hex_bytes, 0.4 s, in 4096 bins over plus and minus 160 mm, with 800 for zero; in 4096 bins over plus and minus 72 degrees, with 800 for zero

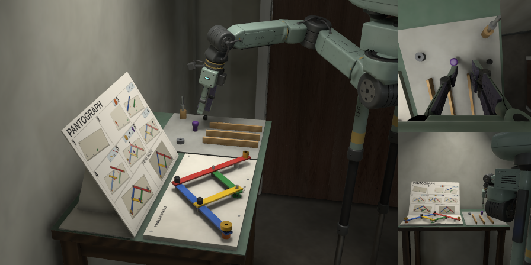R 11 626 1554, -23 97 8, 34 1 94, 30. Base. Camera 706, 0 42 91, 100 0 0

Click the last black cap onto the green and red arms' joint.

85CB199157CD8038A6BFE800800800
